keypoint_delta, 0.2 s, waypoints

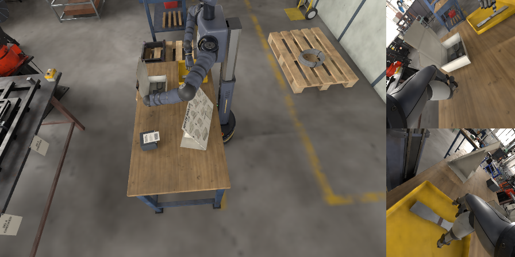R -76 1211 1358, 0 100 0, 13 0 -99, 70, tips 15 -11 123, 15 103 125, 6 44 75, -10 41 66, -21 39 60. L -344 1114 884, 0 100 0, 29 0 -96, 0, tips 34 -65 101, 20 -42 63, 5 -41 64, -10 -37 59, -22 -38 54. Base. Camera 1280, -5 85 52, 100 6 0

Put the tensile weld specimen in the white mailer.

R500504500501499491499499509t500506502i500496502m500500499r500500500l500500500 L500500500t500500500i500500500m500500500r500500500l500501501
